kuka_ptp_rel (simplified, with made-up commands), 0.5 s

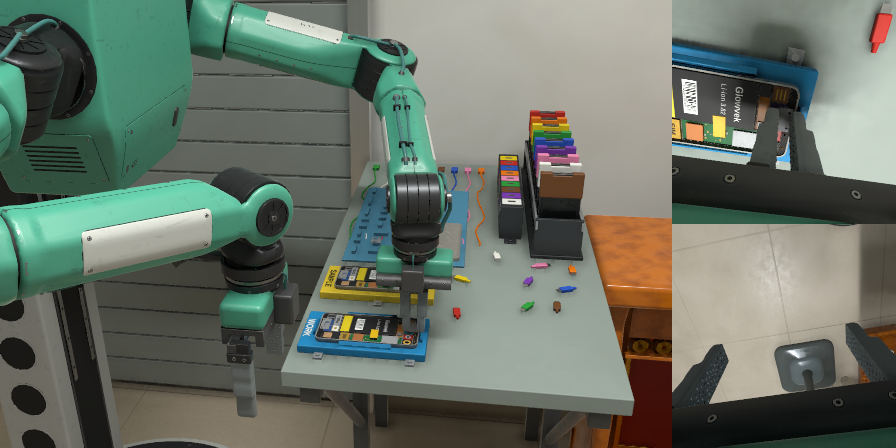R joints 63 79 -79 132 -104 82 -127, 395 -361 149, 0 0 -100, 0 100 0, 110. L joints 74 11 -101 86 75 -76 -11, 541 -42 34, 0 0 -100, 100 0 0, 11. Torso joints 692. Base. Camera 626 -1062 666, -18 89 -41, 98 18 -3

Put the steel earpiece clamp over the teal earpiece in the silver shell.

L: PTP_REL {A1 0.00, A2 -0.03, A3 0.03, A4 -0.17, A5 0.09, A6 -0.06, A7 -0.15}
L: GRIP(15.3)
